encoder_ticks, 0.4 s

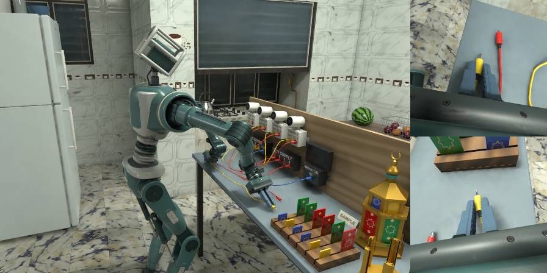R joints 75 72 -122 109 31 -90 -32, 333 -530 30, 6 -78 -62, -100 -6 -1, 10. L joints 76 -9 -126 76 78 -107 -5, 379 80 18, 12 78 -61, 99 -15 1, 11. Torso joints 429. Base. Camera -463 -1346 663, 48 83 -29, 87 -50 0
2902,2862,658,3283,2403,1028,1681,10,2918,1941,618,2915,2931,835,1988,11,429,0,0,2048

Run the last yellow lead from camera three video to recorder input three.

2999,2905,655,3512,2302,944,1555,0,3011,1952,604,3083,2870,851,1938,0,429,0,0,2048
